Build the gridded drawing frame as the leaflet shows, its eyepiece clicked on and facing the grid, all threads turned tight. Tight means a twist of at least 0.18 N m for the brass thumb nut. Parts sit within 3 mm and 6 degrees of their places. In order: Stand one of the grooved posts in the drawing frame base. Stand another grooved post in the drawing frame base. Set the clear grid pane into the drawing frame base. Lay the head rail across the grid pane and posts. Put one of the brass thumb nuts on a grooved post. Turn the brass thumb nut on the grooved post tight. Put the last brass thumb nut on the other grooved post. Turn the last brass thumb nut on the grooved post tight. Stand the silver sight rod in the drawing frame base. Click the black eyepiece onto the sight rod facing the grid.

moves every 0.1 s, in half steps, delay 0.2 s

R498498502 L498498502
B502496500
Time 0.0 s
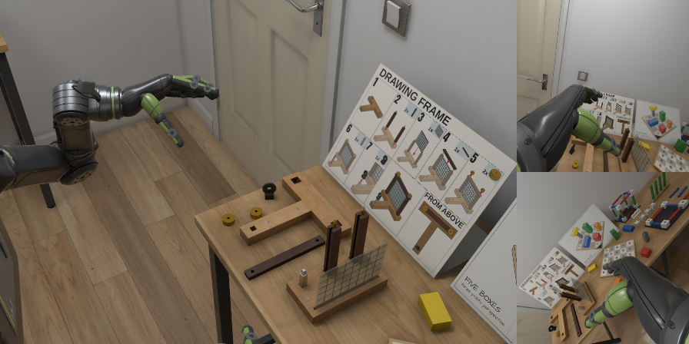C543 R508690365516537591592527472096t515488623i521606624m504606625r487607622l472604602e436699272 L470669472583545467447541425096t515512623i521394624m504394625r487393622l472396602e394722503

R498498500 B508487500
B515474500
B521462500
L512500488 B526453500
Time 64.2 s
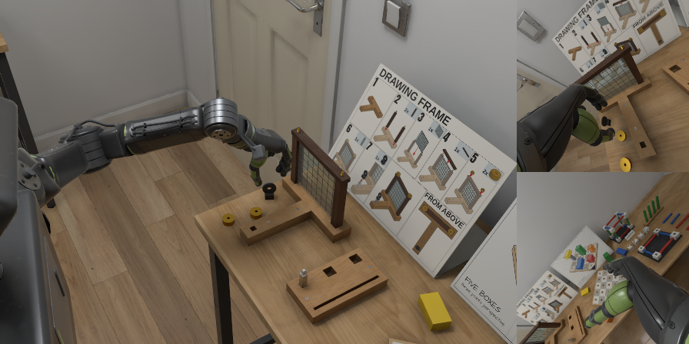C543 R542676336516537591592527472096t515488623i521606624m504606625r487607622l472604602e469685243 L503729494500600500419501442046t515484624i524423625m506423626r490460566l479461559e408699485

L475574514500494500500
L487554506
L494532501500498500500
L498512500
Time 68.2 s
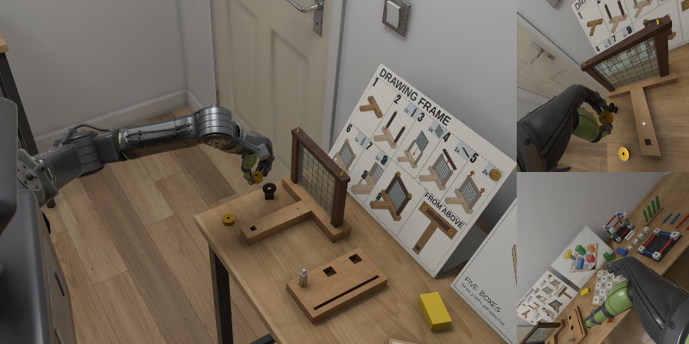C543 R541676336516537591592527472096t515488623i521606624m504606625r487607622l472604602e469685243 L497729500500600499440500420022t515473624i523435625m506435625r490457556l478458551e406701484

L556432554500464500500
L565448561500466500500
L569462564500470500500
L563472561502474498500
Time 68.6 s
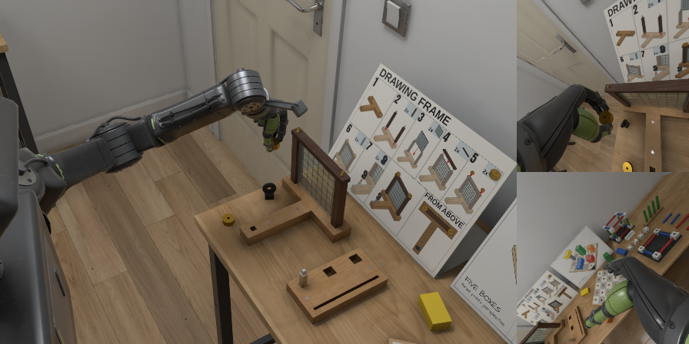C543 R542676336516537591592527472096t515488623i521606624m504606625r487607622l472604602e469685243 L508713510500600499464499407022t515473624i523435625m506435625r490457556l478458551e426695482

L544494543502480498500
L524512524502488498500
L510514512
hold
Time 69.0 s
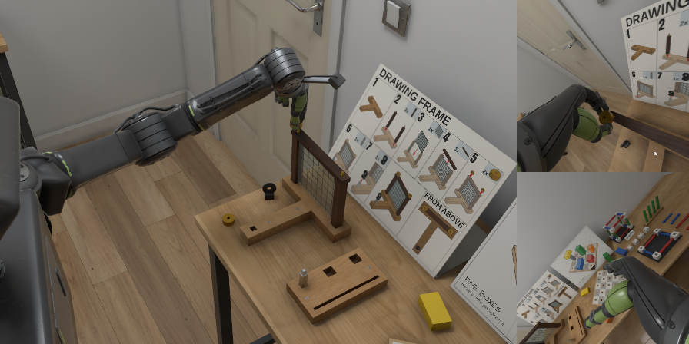C543 R542676335516537591592527472096t515488623i521606624m504606625r487607622l472604602e469685243 L520710521499600499482499402022t515473624i523435625m506435625r490457556l478458551e446685476

hold
hold
hold
hold
L498500500
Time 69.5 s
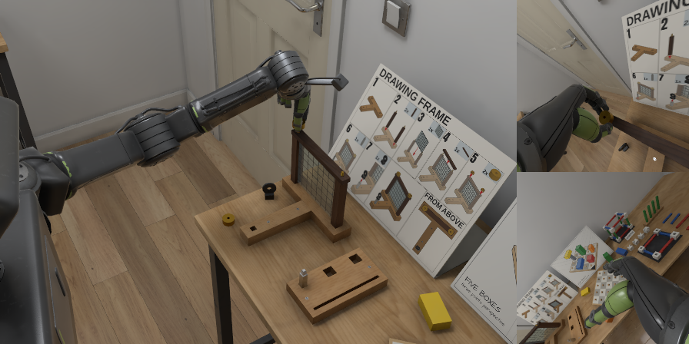C543 R542676336516537591592527472096t515488623i521606624m504606625r487607622l472604602e469685243 L521711522500600499482499402022t515473624i523435625m506435625r490457556l478458551e446685476

L498504500502500500500
L498508500
L498508500
L498508500
L498508500
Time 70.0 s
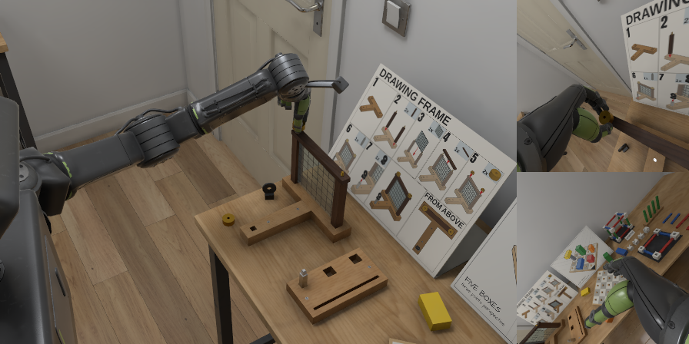C543 R542676336516537591592527472096t515488623i521606624m504606625r487607622l472604602e469685243 L521712522500600500482500402022t515473624i523435625m506435625r490457556l478458551e446686475

L498506500
L496502499
hold
hold
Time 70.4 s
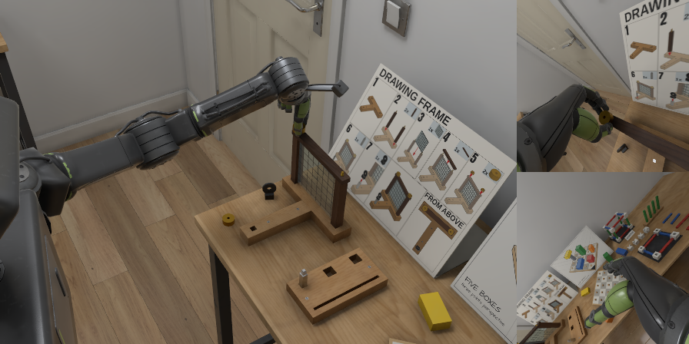C543 R542676336516537591592527472096t515488623i521606624m504606625r487607622l472604602e469685243 L521714522500600500482500402022t515473624i523435625m506435625r490457556l478458551e446686475

hold
L498502500498502502500t500484495i499507498m500508497
L498502500498508502500t500483495i499508498m500509497
L498502500500536502500
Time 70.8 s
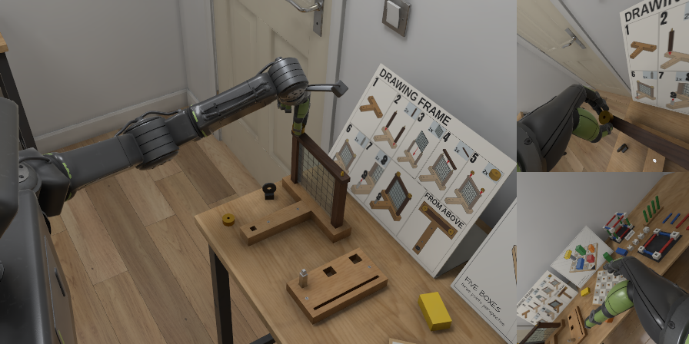C543 R542676335516537591592527472096t515488623i521606624m504606625r487607622l472604602e469685243 L521714522499600500481500402022t515473624i523436625m506435625r490457556l478458551e446686475

L498502502500568500500
L496502501500582500500
L496502501500586500500e453500527
L498502500500586500500
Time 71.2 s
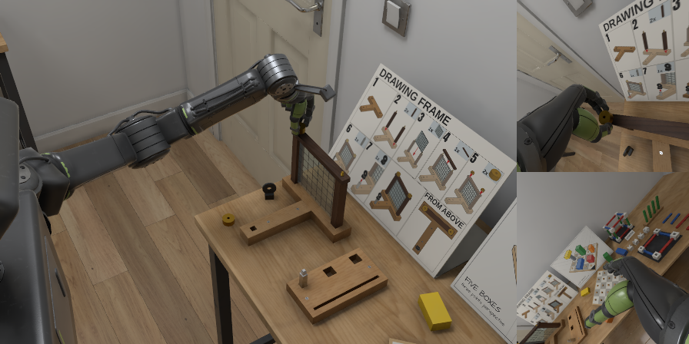C543 R542676335516537591592527472096t515488623i521606624m504606625r487607622l472604602e469685243 L521714522499600500450499413022t515472624i523436625m506436625r490457556l478458551e441688478

L498502500498586500500
L498502500498586500500
L498502500500582498500t500487497i499506499m500507498
L498502500500556498500t500496499i500502499m500502499
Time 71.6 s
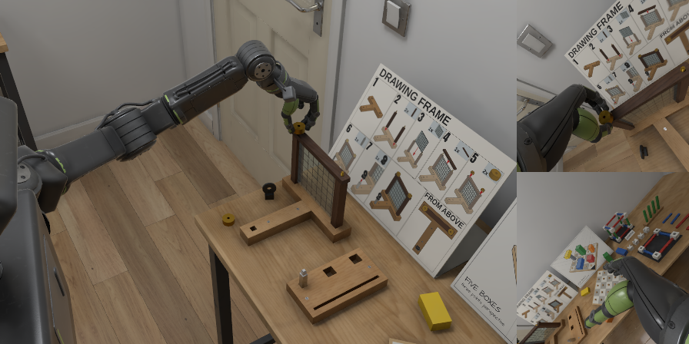C543 R541676335516537591592527472096t515488623i521606624m504606625r487607622l472604602e469685243 L521714522498600500409498459022t515472624i523436625m506436625r490457556l478458551e434687482

L498502498t500501500i500499500m500499500
L498502498500470500500t500503500i500497500m500497500e502530490
L498502500500422500500t500504500i500495500m500495500e500548486
L498498502500398500500
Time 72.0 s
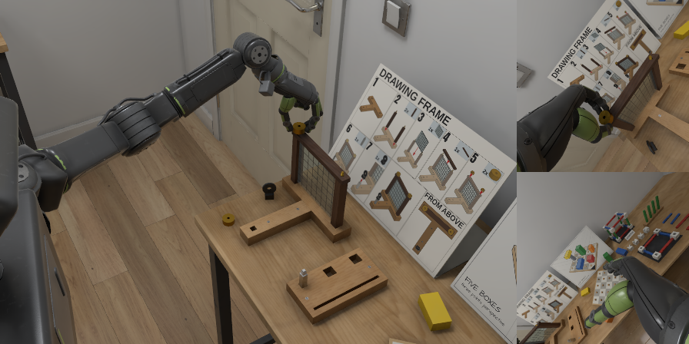C543 R542676336516537591592527472096t515488623i521606624m504606625r487607622l472604602e469685243 L521714522499600501401499487025t515474624i524435625m505435625r490457556l478458551e436683482

L498494500500392500500t500501500m500497500r500501501l500501501
L498494500500392500500i500499500m500498500r500501502l500500503
L500496500500392500500t500495500i500503500m501504500r500502510l501503508
L500496500502392500500r500502509
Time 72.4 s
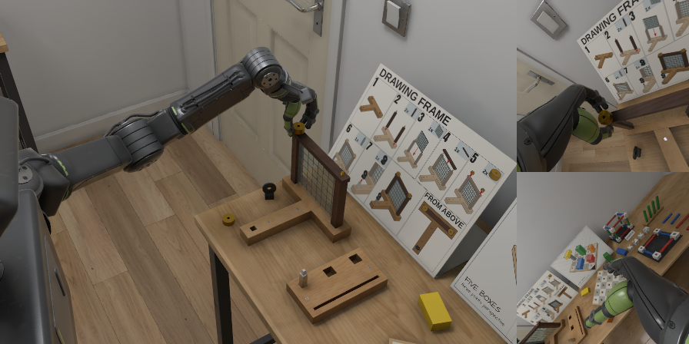C543 R541676336516537591592527472096t515488623i521606624m504606625r487607622l472604602e469685243 L521715522498600499435498424032t515477624i524430625m505430625r490458557l478459552e437691479

L498496498502396500500i500504500m501505500
L498494498502426500500i500499500m500501500
L496494497502468502500t501491498i499503499m500503499r500500499l500499499
L496496499500524502500t502484495i499506498m499506497r500500497l501500497
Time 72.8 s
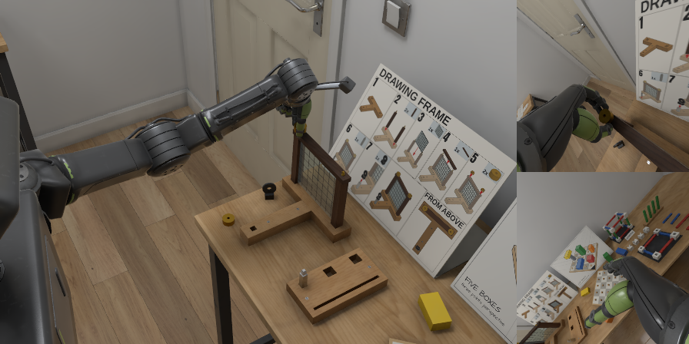C543 R542676335516537591592527472096t515488623i521606624m504606625r487607622l472604602e469685243 L521715522500600499506499400026t515474624i524433625m507434625r490460566l479461559e451686471

L496498501500574500500t502483495i499508498m499508497l501500497
L495498503500600498500i499509498m500509497r500500497l501499497
L496496501500608500500t500485496r500500497l501499497
L498496500500610500500i499509498m500508497r500500497
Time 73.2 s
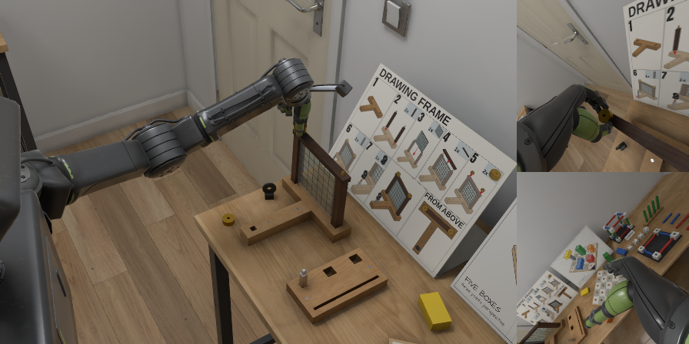C543 R542676335516537591592527473096t515488623i521606624m504606625r487607622l472604602e469685243 L521715522499600500469499405022t516471624i524433625m506435625r490460563l479461556e445690474

L500496498500610500500r500500497l500500498
L500496498500606498500
L498496498498602498500m500507497r500499497l500500498e497462518
L498496500498574498500
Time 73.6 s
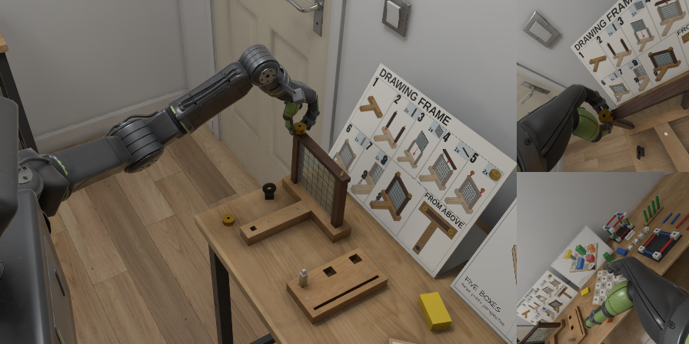C543 R541676336516537591592527472096t515488623i521606624m504606625r487607622l472604602e469685243 L521715522497600501415498448022t516471624i524434625m506435625r490460559l479460553e437691479

L498496500500534498500
Lt500484495r499499499l500499499
hold
hold
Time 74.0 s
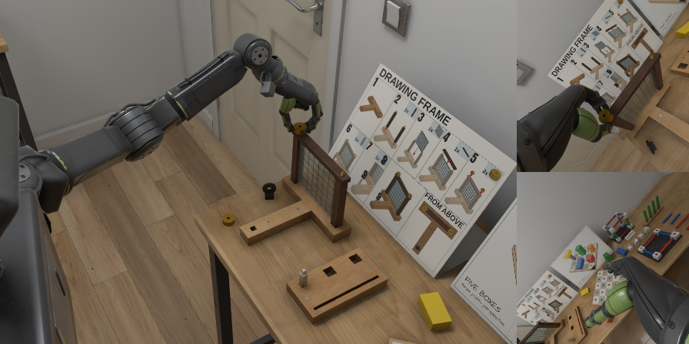C543 R542676336516537591592527472096t515488623i521606624m504606625r487607622l472604602e469685243 L521715522499600501401499488022t516471624i524434625m506435625r490459557l479460552e437685481

Lr500498499l500499500
hold
hold
L496496497
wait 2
Li499508498
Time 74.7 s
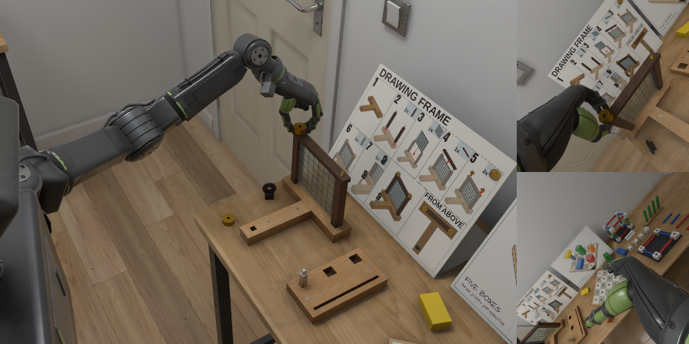C543 R542676336516537591592527472096t515488623i521606624m504606625r487607622l472604602e469685243 L521715522499600501401499488022t515471624i524434625m506435625r490457556l478458551e437686481

L498492500498506498500t500493498i499504499m500503499
L500490500498504498500t500501500i500499500m500499500
L500490498498464498500t500502500i500498500m500498500e504526488
L498494498500418500500t500504500i500496500m500496500e501550480
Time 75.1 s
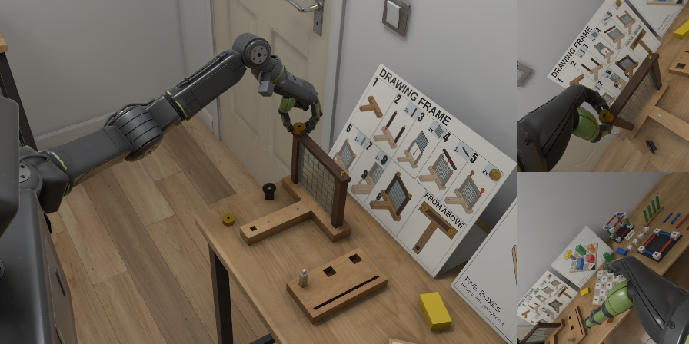C543 R542676336516537591592527472096t515488623i521606624m504606625r487607622l472604602e469685243 L521714522499600500401499490023t515472624i524433625m506435625r490457556l478458551e437685481

L496498499500394500500
L498498500500390500500t500502500i500499500
L498498498500392500500t500501500m500498500r500502502l500501502
L500498498500390500500t500496500i500504500m500505500r500503510l501503509
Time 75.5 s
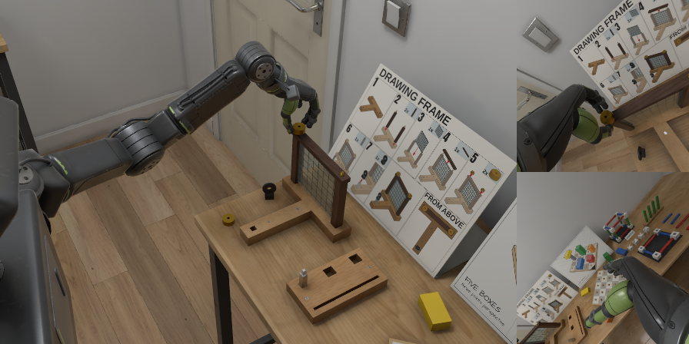C543 R541676336516537591592527472096t515488623i521606624m504606625r487607622l472604602e469685243 L521714522500600499430499429031t515476624i524429625m506430625r490457556l478458551e439693477

L500498500500390500500m500505500
L498496498502398502500i500504500
L496496497502430502500i499500500m500501500l500500501
Lt501491498i499503499m500504498r500500499l500499498
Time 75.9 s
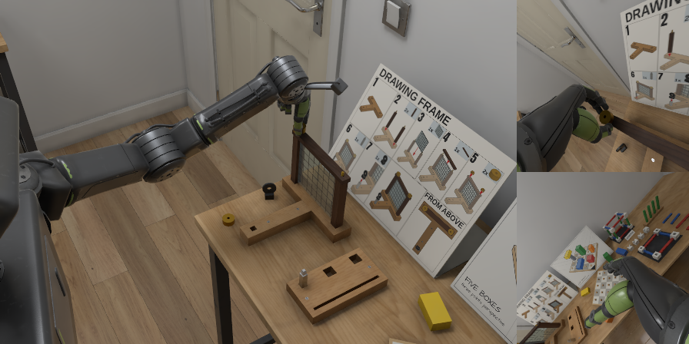C543 R542676336516537591592527472096t515488623i521606624m504606625r487607622l472604602e469685243 L521714522501600499491499400026t515474624i524433625m506433625r490460565l479461559e449690471

L496500501500532500500t502484496i499506498m500507497r500500497l501500497
L496500501500582500500t501489497i500505499m500505498l501499497
L493498503500604500500m500505498r500500497l501499497
L496498501500608500500t500488497i499506499m500506498r500500497
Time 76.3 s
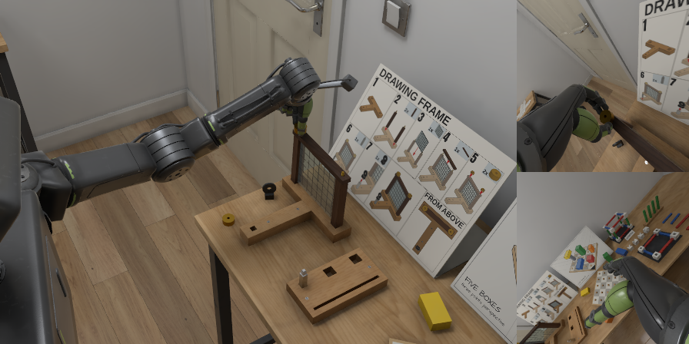C543 R542676335516537591592527472096t515488623i521606624m504606625r487607622l472604602e469685243 L521713521500600500494500400023t516472624i523433625m506434625r490460564l479461558e453687468

L498498500500610500500t500486496i499507498m500507497r500500497l500500498
L500498498500610500500i499508498r500500497l500500498
L500498500500608498500t500484495i499509497m499509497l500500498
L498498500501602496500t500487496i499507498m500507498r500500498
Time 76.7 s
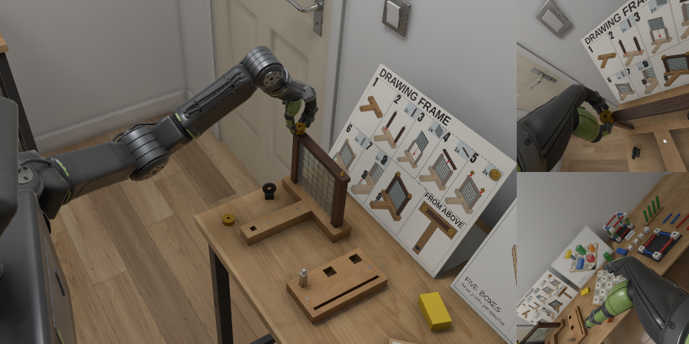C543 R541676336516537591592527472096t515488623i521606624m504606625r487607622l472604602e469685243 L521714521499600499424499435022t516471624i523433625m506435625r490460560l479460555e440694476

L498496500501570496500t500495499i500502499m500502499r500499500l500500501
L498496498500530498500t500501500i500499500m500499500r500500501
L498498498500474500500t500503500i500497500m500497500e501520492
L498498500500422502500t500503500i500497500m500497500
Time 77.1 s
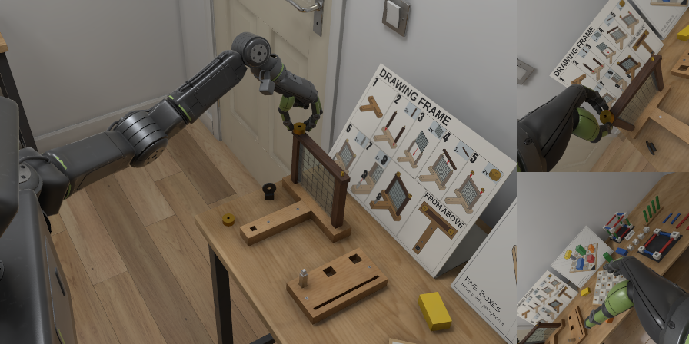C543 R542676336516537591592527472096t515488623i521606624m504606625r487607622l472604602e469685243 L521714522500600500401500489023t516472624i524433625m506434625r490460559l478460554e439687479

L496500497500396500500
L498498498500392498500
L500498500500392500500t500501500m500498500r500500502l500500501
L500496500500390502500t499497501i500503501m500504501r500500506l501501505
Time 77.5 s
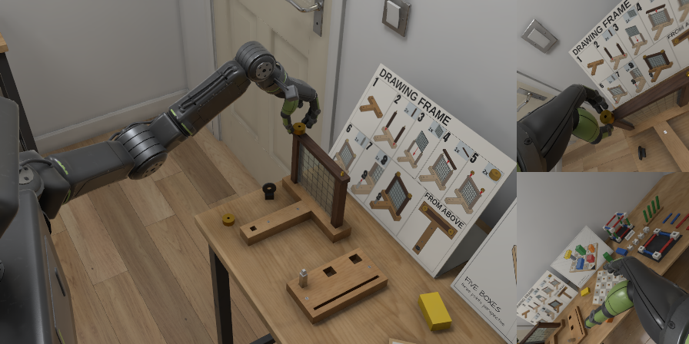C543 R541676336516537591592527472096t515488623i521606624m504606625r487607622l472604602e469685243 L521714522500600500422500438030t516475624i524430625m506431625r490460560l478460554e439693477

L498498500500390502500
L498498498502396500500t500496500i500504500m500504500
L496496497502428500500t500496499i500502499m500502499l500500501
L496496497502468502500t502489497i499504499m500505498r500499498l500500499
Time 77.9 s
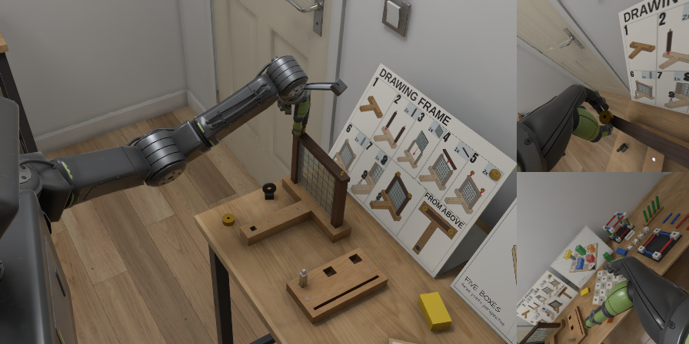C543 R542676336516537591592527472096t515488623i521606624m504606625r487607622l472604602e469685243 L521714522501600499490499400026t515474625i524432626m506434626r490460565l479461559e449692470

L496498501500526502500t502483495i499508498m500507497r500500497l500500497
L496498501500578500500t502488497i499506499m500505498l501500497
L493498503500604500500i499508498m500505498r500500497l501499497
L496498501500608500500t501488497r500500497
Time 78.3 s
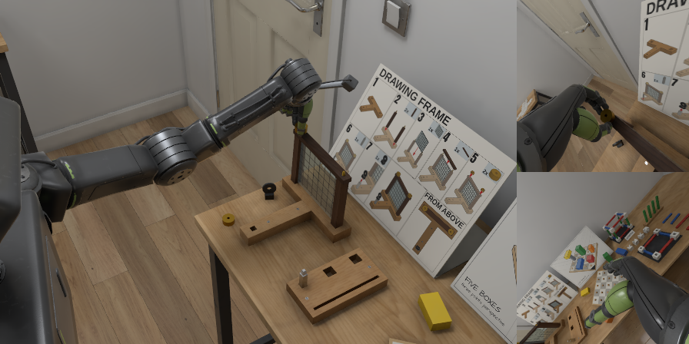C543 R542676335516537591592527472096t515488623i521606624m504606625r487607622l472604602e469685243 L521714521500600500496500400022t515471624i524432625m506436625r490460563l479461557e455688467

L498498500500608500500t501486496i499509497m500506498l500500498
L500498498500610500500t501484495i499510497r500500497l500500498
L500498498500608500500l500500498
L500496498498602498500r499499497l500499498
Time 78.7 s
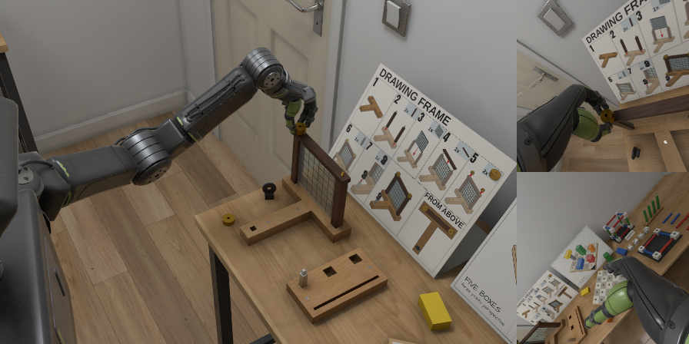C543 R541676336516537591592527472096t515488623i521606624m504606625r487607622l472604602e469685243 L520714522499600500426499433021t516471624i524433625m506436625r491460560l479460554e441695474

L498496500499568496500l500499498
L498496498500528498500
Lr500499499l500499499
hold
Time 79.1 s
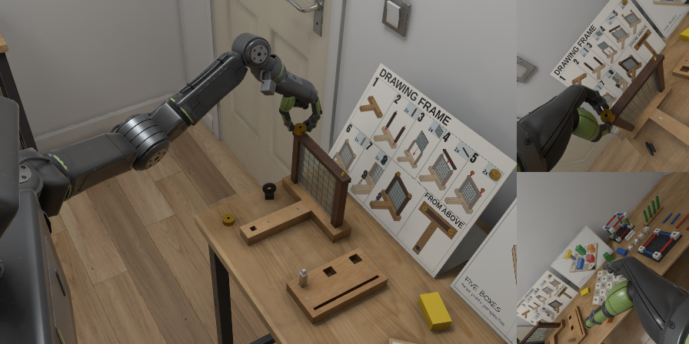C543 R542676336516537591592527472096t515488623i521606624m504606625r487607622l472604602e469685243 L521714522500600499401500486021t516471624i524433625m506436625r490459557l479459552e440688478

L498496498500500498500
Lr500498499
L498496498500502500500t500491498i499506499m500503499r500499500
L498496498500508500500t500498500i500501500m500501500r500501500
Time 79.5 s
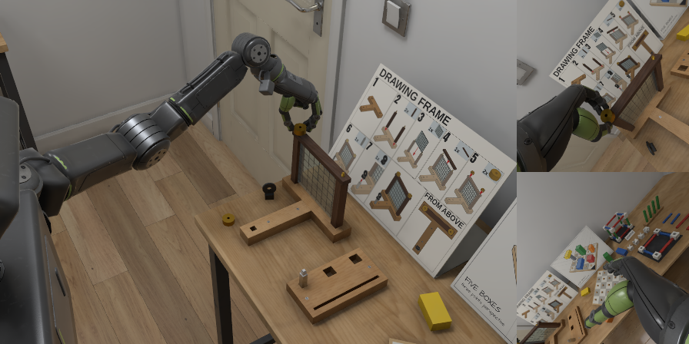C543 R542676336516537591592527472096t515488623i521606624m504606625r487607622l472604602e469685243 L521714522500600500401500487021t516471624i524433625m506436625r490458556l478459551e440688478

L498498498500494500500t500502500i500498500m500498500
L498498498500452502500t500503500i500496500m500496500
L498498498500414502500t500503500i500496500m500496500
L498498498500396500500i500498500
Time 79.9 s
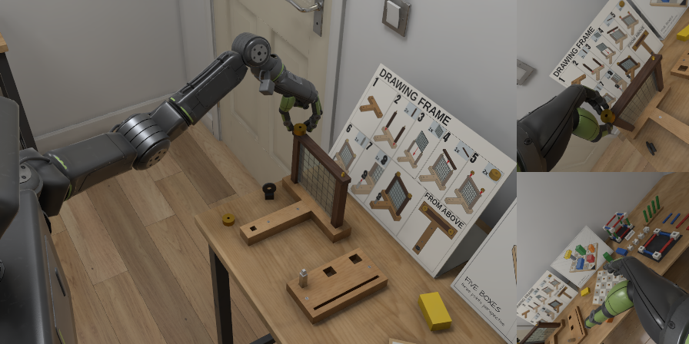C543 R542676336516537591592527472096t515488623i521606624m504606625r487607622l472604602e469685243 L521714522500600500402500482025t515473624i525431625m506435625r490459556l478459551e440688478

L498498500500392500500i500501500
L498498500500392500500t500501500m500498500r500500502l500501501
L500496500500392500500t500496500i499505500m500504500r500501510l501502509
L500498500502390500500i499505500
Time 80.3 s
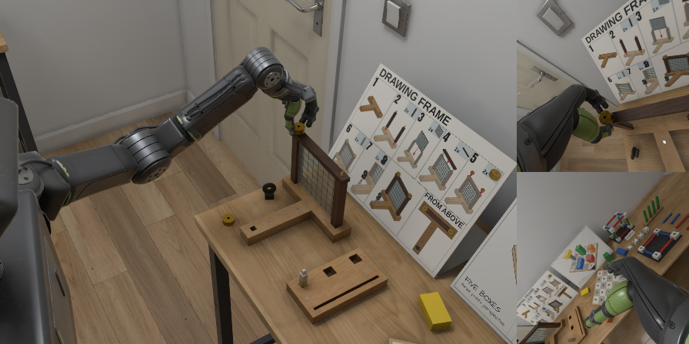C543 R541676336516537591592527472096t515488623i521606624m504606625r487607622l472604602e469685243 L521714521500600499440499420030t515475624i524429625m506431625r490459556l478459551e441695475

L498496498502402502500t500499500i499502500m500501500
L496496497500438502500t500495499i500501500m500501499r500500501l500500501
L496496499500486500500t502487497i499504499m500505498r500500497l500500497
L494498501500544500500t502482495i499508498m500509497
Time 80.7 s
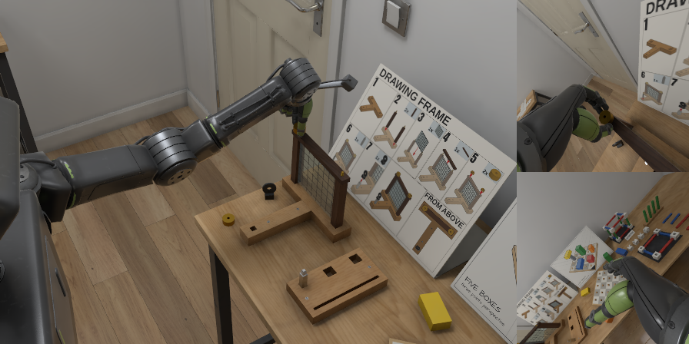C543 R542676335516537591592527472096t515488623i521606624m504606625r487607622l472604602e469685243 L521714521500600500509500400026t515474624i524433625m506433626r490460566l479461560e455688467

L493500503500588500500t502485496r500500497
L495500503500606500500t501484496i499510498m499509497r500500497l501499498e429540541
L498498502500610500500t500483495i499510497m499509497l501499498
L498498500500610500500t499483495r500500497l501499498
